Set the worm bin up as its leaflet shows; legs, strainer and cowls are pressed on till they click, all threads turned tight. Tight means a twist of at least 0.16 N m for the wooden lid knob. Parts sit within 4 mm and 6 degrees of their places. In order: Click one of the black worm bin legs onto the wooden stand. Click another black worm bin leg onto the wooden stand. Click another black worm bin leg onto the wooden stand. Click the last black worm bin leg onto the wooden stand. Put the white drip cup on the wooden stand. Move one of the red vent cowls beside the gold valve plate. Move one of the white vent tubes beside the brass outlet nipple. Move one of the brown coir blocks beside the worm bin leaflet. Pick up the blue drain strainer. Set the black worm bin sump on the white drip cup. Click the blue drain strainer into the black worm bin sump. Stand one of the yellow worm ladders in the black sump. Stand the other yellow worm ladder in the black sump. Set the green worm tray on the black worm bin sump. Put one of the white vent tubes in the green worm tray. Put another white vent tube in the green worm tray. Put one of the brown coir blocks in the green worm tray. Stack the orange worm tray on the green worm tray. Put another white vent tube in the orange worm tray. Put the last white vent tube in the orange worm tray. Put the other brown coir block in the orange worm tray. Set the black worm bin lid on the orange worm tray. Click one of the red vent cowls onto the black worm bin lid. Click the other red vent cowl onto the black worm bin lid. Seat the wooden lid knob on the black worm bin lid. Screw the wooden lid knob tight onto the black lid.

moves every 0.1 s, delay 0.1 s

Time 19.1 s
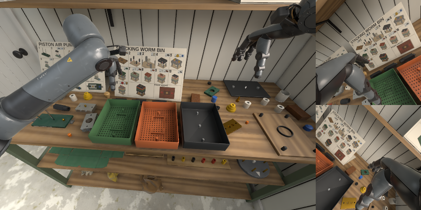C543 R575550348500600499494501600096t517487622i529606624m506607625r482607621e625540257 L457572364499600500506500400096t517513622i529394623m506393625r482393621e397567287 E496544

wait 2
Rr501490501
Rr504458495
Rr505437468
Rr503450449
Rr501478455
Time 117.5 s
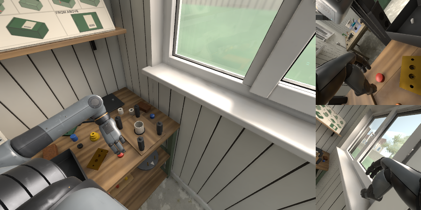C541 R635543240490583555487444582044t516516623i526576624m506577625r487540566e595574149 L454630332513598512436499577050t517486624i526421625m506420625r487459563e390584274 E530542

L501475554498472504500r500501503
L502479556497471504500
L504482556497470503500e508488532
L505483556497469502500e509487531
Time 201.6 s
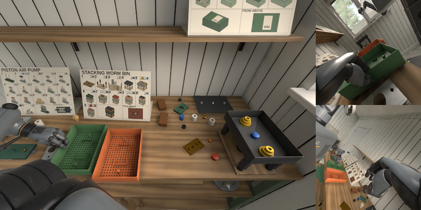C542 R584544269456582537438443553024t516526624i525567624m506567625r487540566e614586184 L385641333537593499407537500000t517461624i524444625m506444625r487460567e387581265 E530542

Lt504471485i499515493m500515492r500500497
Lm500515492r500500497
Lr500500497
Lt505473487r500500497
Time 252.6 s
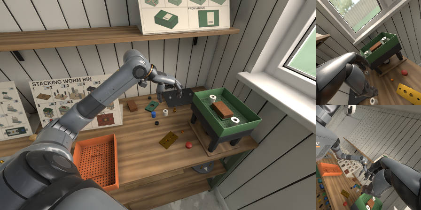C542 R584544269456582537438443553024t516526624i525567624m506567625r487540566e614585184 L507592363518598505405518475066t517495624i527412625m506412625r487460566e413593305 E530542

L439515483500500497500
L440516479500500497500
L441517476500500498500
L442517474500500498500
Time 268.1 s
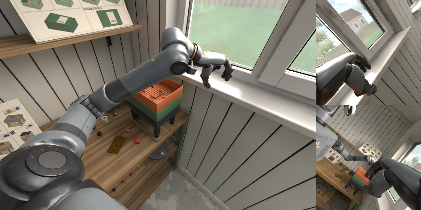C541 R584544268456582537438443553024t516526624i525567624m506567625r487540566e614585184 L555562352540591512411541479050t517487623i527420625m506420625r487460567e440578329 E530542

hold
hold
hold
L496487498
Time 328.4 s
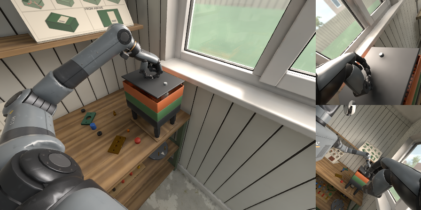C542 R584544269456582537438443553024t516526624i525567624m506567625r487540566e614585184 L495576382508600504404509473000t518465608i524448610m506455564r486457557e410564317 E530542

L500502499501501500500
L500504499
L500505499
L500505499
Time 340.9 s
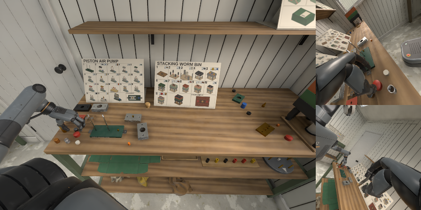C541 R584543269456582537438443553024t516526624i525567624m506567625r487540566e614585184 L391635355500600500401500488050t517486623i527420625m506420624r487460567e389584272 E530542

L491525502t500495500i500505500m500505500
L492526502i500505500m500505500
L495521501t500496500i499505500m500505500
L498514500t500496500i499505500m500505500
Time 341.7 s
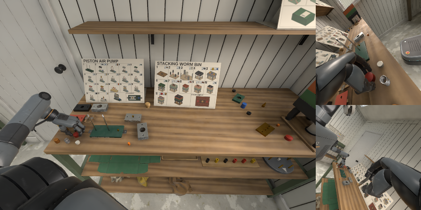C541 R584543269456582537438443553024t516526624i525567624m506567625r487540566e614585184 L388647356500600500401500488028t517477623i525433625m506432625r487460567e392588275 E530542

Lt500496500i499506500m500505500
Lt500495499i500503499m500502499
Lt501483496i499508497m500506497r500500497
Lt503472491i499513495m500511495
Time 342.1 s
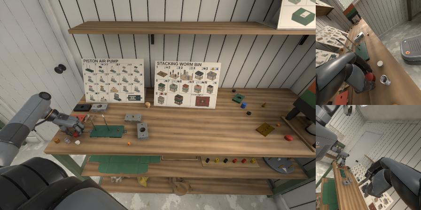C542 R584543269456582537438443553024t516526624i525567624m506567625r487540566e614585184 L388647356500600500401500488025t517476623i525435625m506434624r487459566e392588275 E530542

Lt503469489i499515494m500513494r500500497
R500500501500501500500 L501497499t504469489i499516494m500515494r500500497
R497500505497506500500 L504486496r500500497
R494500510494512499500 L508475491501500499500i499516495r500500497
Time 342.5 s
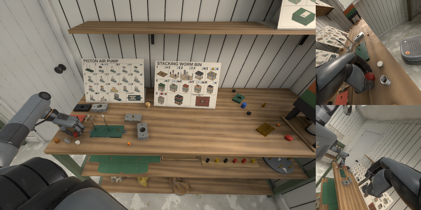C542 R583543270458583537440444556024t516526624i525567624m506567625r487540566e614584183 L388645355500600500401500488023t516474623i525436624m506434624r487459562e391587273 E530542

R491500514491518498500 L519471480501499496500r500500497e493495469
R488500517490523498500 L530473468501498494500
R488500518490524498500 L537477461502497492500r500499497
R490500517491521498500e505458486 L541481459502497491500
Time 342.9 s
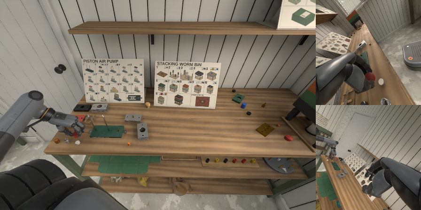C541 R580544277471589535459455579024t516526624i525567624m506567625r487540566e617572177 L400634343507600503401507486023t516474623i525436625m506434624r487459559e390587256 E530542

R493501515492518498500e498442475 L545483459502497490500
R494501513494516499500e489432471 L547483461502496488500r500499499
R493501511495513499500e485436477 L548481466503495485500
R493501510495511499500e486448488 L548481475503494482500
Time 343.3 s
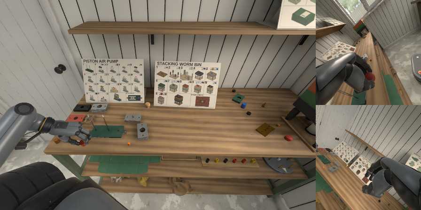C541 R577545282481593531478466591024t516526624i525567624m506567625r487540566e613546167 L420626327523597508405524481023t516474623i525436625m506434624r487458557e396591235 E530542

R494501511495511499500e488457497 L540483496504493479500
R494502512495511499500e490463503 L530486516505493478500
R492503514494512499500e496470511 L518491525504494481500
R491503515493514499500 L509496525503495486500
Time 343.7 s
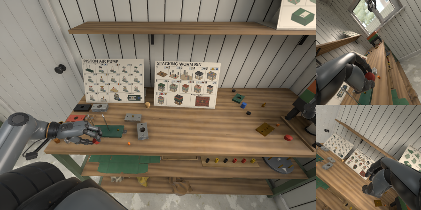C541 R575546287487596525494474596024t516526624i525567624m506567625r487540566e610530168 L434620330548586517418551474023t516474623i525436625m506434624r486458557e403599233 E530542

R491502515493517499500 L503499517502497492500
R492503515492518499500
R492505516491519498500
R490506519490521498500
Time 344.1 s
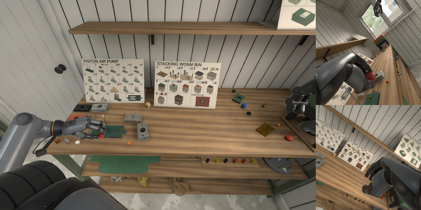C541 R571547293494599515519486597024t516526624i525567624m506567625r487540566e611520182 L435619335554582520422557473023t516474623i525436625m506434624r486458557e404602236 E530542

R489512521490523498500 L500500501
R489521522489523498500
R492531516492517498500
R496540508496509499500
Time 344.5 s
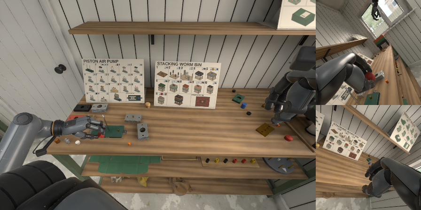C542 R568556301500600501548499588024t516526624i525567624m506567625r487540566e607509201 L436620334554582520422557473023t516474623i525436625m506434624r486458557e404602235 E530542

R500538501
R501529498
R500516499
R500506500
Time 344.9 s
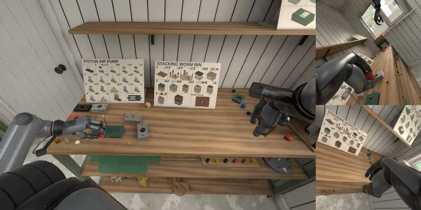C541 R567569302500600500550500586024t516526624i525567624m506567625r487540566e607510205 L435619335553582520422557473023t516474623i525436625m506434624r486458557e404602236 E530542

hold
hold
hold
hold
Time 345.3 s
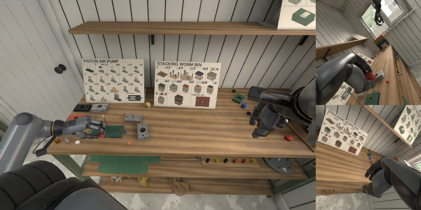C542 R567569302500600500550500586024t516526624i525567624m506567625r487540566e608510205 L436619335554582520422557473023t516474623i525436625m506434624r486458557e404602236 E530542

hold
R501500501
hold
hold
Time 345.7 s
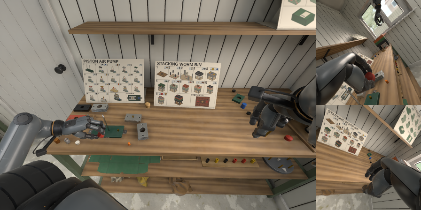C542 R568569302500600500550500586024t516526624i525567624m506567625r487540566e608510205 L436619335554582520422557473023t516474623i525436625m506434624r486458557e404602236 E530542

hold
Lt505470489 B500500498
B500500492
B500500481
B500500468
R501500499 B500500457
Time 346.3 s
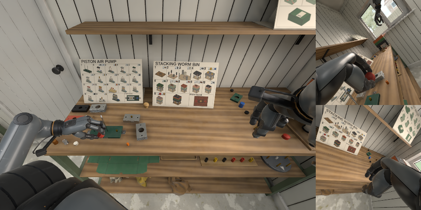C542 R568569302500600500550500586024t516526624i525567624m506567625r487540566e608510203 L436619335554582520423557473023t518474623i525435625m506435624r486458557e405602237 E530542

R502500499500501500500 L502499500 B500500448
R501500499 B500500440
R500500499 L501500500500501500500 B500500433
B500500427
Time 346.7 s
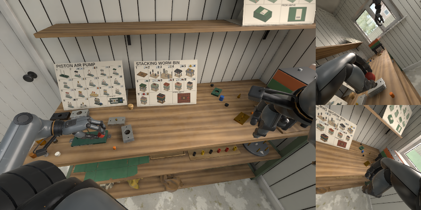C542 R568569302500600500551500586024t516526624i525567624m506567625r487540566e607510202 L436619335554582520422557473023t518474623i525435625m506435624r486458557e404602238 E530542

B500500424
B500500421
B500500419
B500500421
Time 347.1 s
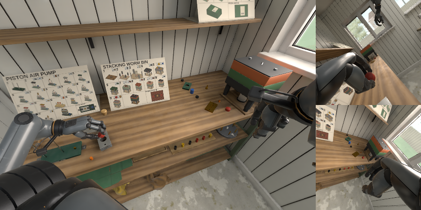C542 R568569301500600500551500586024t516526624i525567624m506567625r487540566e607510205 L436619335554582519422557474023t518474623i525435625m506435624r486458557e404602236 E530542

B500500424
R500500500 L500500500 B500500428
B500500434
B500500442
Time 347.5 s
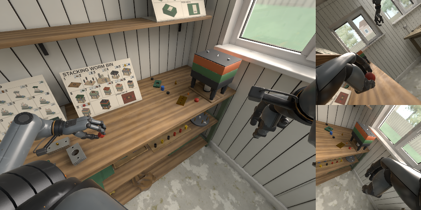C542 R568569302500600500551500586024t516526624i525567624m506567625r487540566e607510202 L436619335554582519422557473023t518474623i525435625m506435624r486458557e404602238 E530542

B500500451
B500500460
L499500499 B500500470
R499500500 B500500482
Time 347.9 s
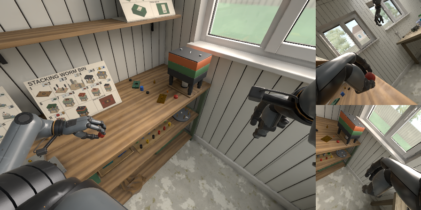C542 R568569302500600500551500586024t516526624i525567624m506567625r487540566e607510204 L436619335554582519422557474023t518474623i525435625m506435624r486458557e404602237 E530542

R499500501 L499500500 B501500493
L498500500500499500500 B504500499
R499500501 B511500501
B520500501
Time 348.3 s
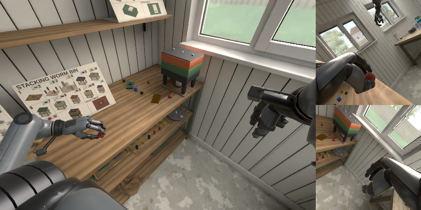C541 R568569302500600500551500586024t516526624i525567624m506567625r487540566e608510206 L436619335554582520422557473023t518474623i525435625m506435624r486458557e405602237 E530542

Lt503470489i499517494m500514495 B528500500
B535500500
B542500500
B548500500
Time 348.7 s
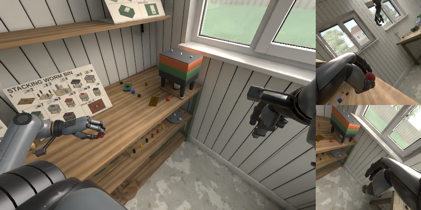C541 R568569302500600500551500586024t516526624i525567624m506567625r487540566e609510207 L436619335554582520422557473023t517474623i525435625m506435624r486458557e405602238 E530542

B554500500
B560500500
B564500500
B567500500
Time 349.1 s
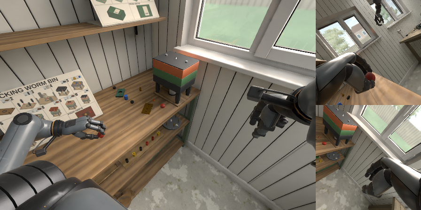C541 R568569302500600500551500586024t516526624i525567624m506567625r487540566e609510209 L436619335554582520423557473023t517474623i525435625m506434624r486458557e406602239 E530542

B570500500
B571500500
B572500500
B570500500
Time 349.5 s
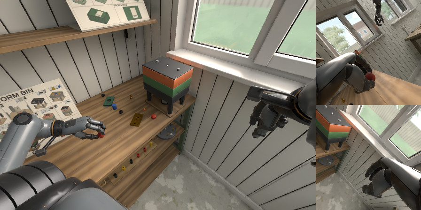C542 R568569302500600500551500586024t516526624i525567624m506567625r487540566e607510205 L436619335553582520422557473023t517474623i525435625m506434624r486458557e404602235 E530542

B569500500
B567500500
B564500500
B559500500
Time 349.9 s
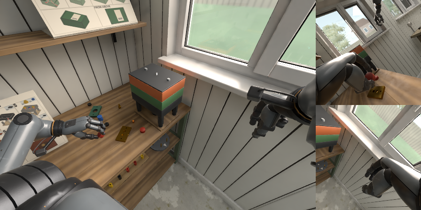C542 R568569302500600500551500586024t516526624i525567624m506567625r487540566e609510208 L435619335553582520422557473023t517474623i525435625m506434624r486458557e405602238 E530542

B555500500
B549500500
B543500500
B535500500
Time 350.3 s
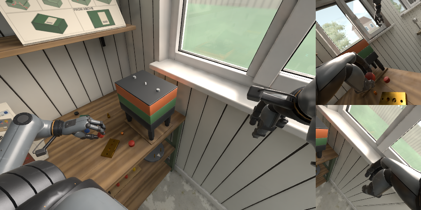C542 R568569302500600500551500586024t516526624i525567624m506567625r487540566e608510206 L435619334553582519422557473023t517474623i525435625m506434624r486458557e405602237 E530542

B527500500
B519500500
B512500500
B505500502
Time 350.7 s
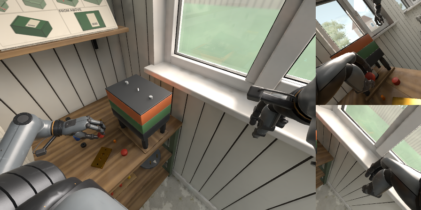C542 R568569302500600500551500586024t516526624i525567624m506567625r487540566e607510205 L435619334553582519422557473023t517474623i525435625m506434624r486458557e404602235 E530542

B500500508
B499500518
B500500530
R499500501500499500500 L499500500 B500500541
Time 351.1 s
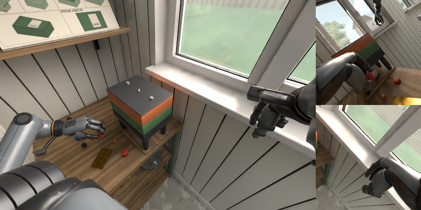C541 R568569302500600500551500586024t516526624i525567624m506567625r487540566e608510207 L436619335553582520422557473023t517474623i525435625m506434624r486458557e404602235 E530542

B500500551
B500500559
R499499500 L499500499 B500500565
B500500571
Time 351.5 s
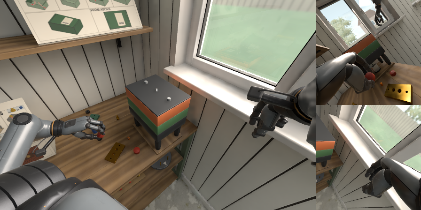C542 R567569302500600500550500587024t516526624i525567624m506567625r487540566e608510208 L435619334553582520422557473023t517474623i525435625m506434624r486458557e403602233 E530542

B500500575
B500500578
B500500581
B500500580
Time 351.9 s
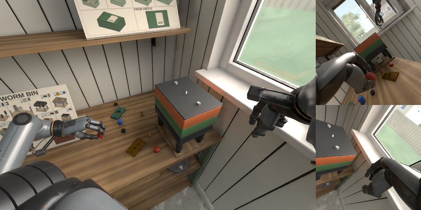C542 R567569302500600500550500586024t516526624i525567624m506567625r487540566e608510208 L435619334553582520422557473023t517474623i525435625m506434624r486458557e403602232 E530542

B500500578
B500500573
B500500568
B500500561
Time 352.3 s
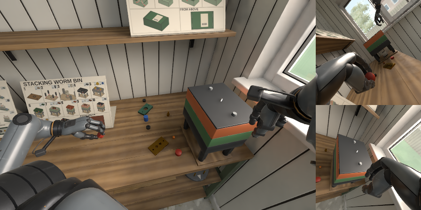C542 R567569302500600500550500586024t516526624i525567624m506567625r487540566e607510205 L435619334554582520423557473023t517474623i525435625m506434624r486458557e404602235 E530542

B500500553
B500500543
B500500533
R501500499 B500500523
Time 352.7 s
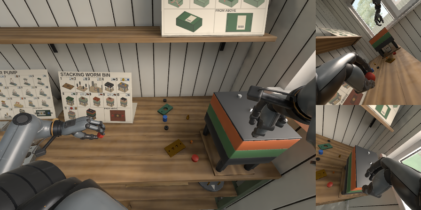C542 R567569302500600500550500586024t516526624i525567624m506567625r487540566e608510206 L435619334554582520423557473023t517474623i525435625m506434624r486458557e404602234 E530542

L501500500 B500500512
R502500499 L502500500
hold
hold
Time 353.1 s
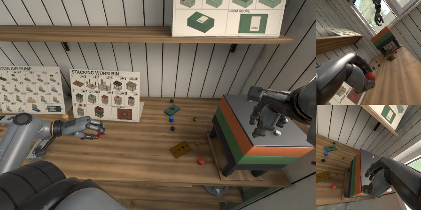C542 R568569302500600500550500586024t516526624i525567624m506567625r487540566e608510205 L436619334554582520422557473023t517474623i525435625m506434624r486458557e404602235 E530542

hold
hold
L511493506500501501500
L524485514499501502500
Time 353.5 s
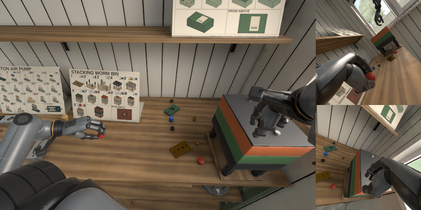C541 R568569302500600500550500587024t516526624i525567624m506567625r487540566e608510205 L438618335553582519422557473023t517474623i525435625m506434624r486458557e404602236 E530542

L537478521499502504500
L545474525499503505500
L549472527499503505500t502470490i499516495m500514494
L550472527500502505500e487491546
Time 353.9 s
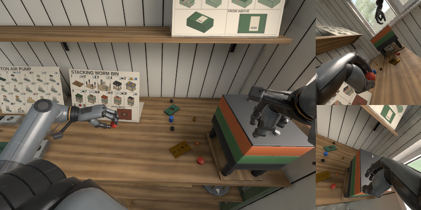C542 R568569302500600500550500586024t516526624i525567624m506567625r487540566e607510205 L455608345548586515417551475023t517474623i525435625m506434624r486458557e399600250 E530542

L551472526500502505500e488487551
L552473525500503505500
R500500500 L553473524499503505500
L553474523499503505500
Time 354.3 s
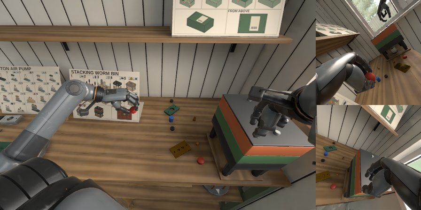C542 R568569302500600500550500586024t516526624i525567624m506567625r487540566e607510205 L481595357541591511412543479023t516475623i525436625m506434624r486458557e396594275 E530542

L554475521500503505500
L555476519500503505500
L553478516500502505500t505470489m500515494
L550479513500502505500
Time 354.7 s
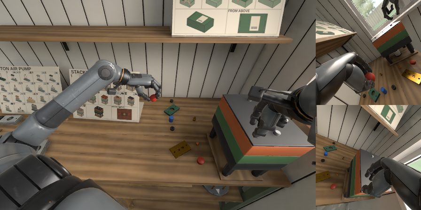C542 R568569302500600500550500586024t516526624i525567624m506567625r487540566e607510205 L501587364535593509408536483023t516475623i525436625m506434624r486458557e401581301 E530542

L547481509500502505500
L546482507500503504500
L546483504500503504500
L549484502499503505500
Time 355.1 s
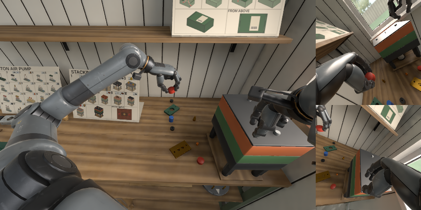C542 R568569302500600500550500586024t516526624i525567624m506567625r487540566e607510205 L521579367528596507405528486023t517474623i525436625m506434624r486458557e415573318 E530542

L555484498499503506500
L559483495500504506500
L562484490500504506500
L562486486499504506500
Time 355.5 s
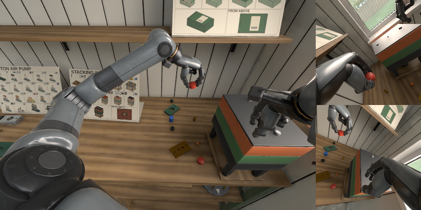C542 R568569302500600500550500586024t516526624i525567624m506567625r487540566e607510205 L548572364518598503402518491023t517474623i525436625m506434624r486458557e438568331 E530542

L561487482499504507500
L560489479500504507500
L560492476500504506500
L559494474500504506500
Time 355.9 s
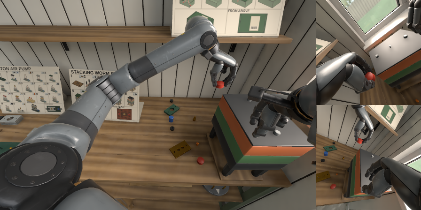C542 R568569302500600500550500586024t516526624i525567624m506567625r487540566e607510205 L570568357509600501400509496023t517474623i525436625m506434624r486458557e465561335 E530542

L554498475500504506500
L547503476500503505500
L535509482500502504500
L522512488500502502500
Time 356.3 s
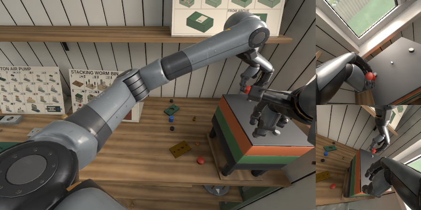C541 R568569302500600500550500586024t516526624i525567624m506567625r487540566e607510205 L590570347500600500400500501023t517474623i525436625m506434624r486458557e484555332 E530542

L511509494
L503504499500500500500
hold
hold
